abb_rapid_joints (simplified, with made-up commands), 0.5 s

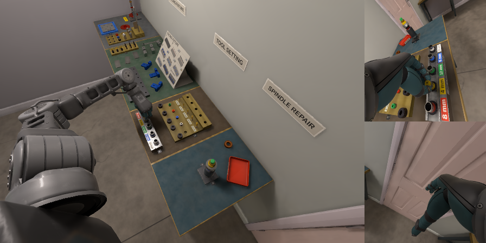R joints -1 70 49 136 85 -107 31, 344 -400 484, 0 0 -100, 100 0 0, 96, tips 15 -12 123, 21 106 124, 4 106 125, -13 107 122. L joints -40 53 38 81 101 -85 -103, 249 613 71, 0 0 -100, -39 92 0, 10, tips 15 -32 124, 25 -59 126, 6 -54 124, -10 -43 56. Torso joints 691. Base. Head 63 56. Camera 192 64 784, 25 50 -83, 89 -45 0
T_ROB_R: MoveAbsJ [-1.4,69.8,49.1,135.6,85.1,-107.3,30.7], v10, fine, tool0;
T_ROB_R: g_MoveTo 96.0;
T_ROB_R: Set_thumb [14.9,-12.0,123.1];
T_ROB_R: Set_index [21.1,105.6,124.2];
T_ROB_R: Set_middle [3.9,106.3,125.3];
T_ROB_R: Set_ring [-12.6,106.7,121.6];
T_ROB_L: MoveAbsJ [-40.4,52.8,38.0,80.9,100.5,-84.6,-103.1], v10, fine, tool0;
T_ROB_L: g_MoveTo 9.6;
T_ROB_L: Set_thumb [15.1,-32.1,124.3];
T_ROB_L: Set_index [24.5,-58.9,125.7];
T_ROB_L: Set_middle [6.0,-54.4,124.0];
T_ROB_L: Set_ring [-10.0,-43.2,55.9];
Set_torso [690.9];
Set_base [0.0,0.0,0.0];
Set_head [63.3,55.9];

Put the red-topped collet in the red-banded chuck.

T_ROB_L: MoveAbsJ [-34.4,56.6,34.2,79.6,101.2,-83.9,-97.8], v100, fine, tool0;
T_ROB_L: g_MoveTo 26.6;
T_ROB_L: Set_thumb [15.0,-26.4,124.2];
T_ROB_L: Set_index [24.0,-68.0,125.7];
T_ROB_L: Set_middle [6.0,-67.4,124.8];
T_ROB_L: Set_ring [-10.0,-40.8,63.6];
